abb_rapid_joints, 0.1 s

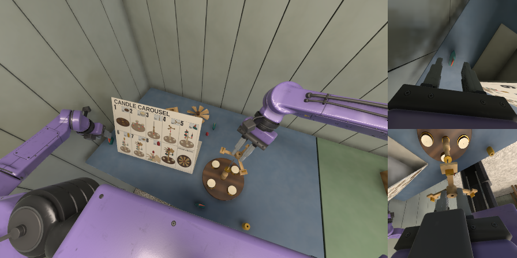R joints 121 38 62 114 -15 -86 113, 351 -68 268, -43 25 -87, -50 -86 0, 21. L joints 120 119 48 108 46 78 -7, 350 580 78, 24 8 -97, 32 -95 0, 42. Torso joints 826. Base. Head 17 56. Camera 118 21 710, 54 16 -83, 29 -96 0
T_ROB_R: MoveAbsJ [120.5,38.4,61.6,113.7,-14.6,-86.4,112.7], vmax, fine, tool0;
T_ROB_R: g_MoveTo 21.0;
T_ROB_L: MoveAbsJ [120.1,119.3,48.2,108.2,45.5,78.5,-6.7], vmax, fine, tool0;
T_ROB_L: g_MoveTo 41.7;
Set_torso [826.1];
Set_base [0.0,0.0,0.0];
Set_head [17.0,56.0];

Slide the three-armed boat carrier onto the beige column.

T_ROB_R: MoveAbsJ [120.5,38.0,61.7,114.1,-14.9,-85.6,112.9], vmax, fine, tool0;
T_ROB_R: g_MoveTo 14.9;
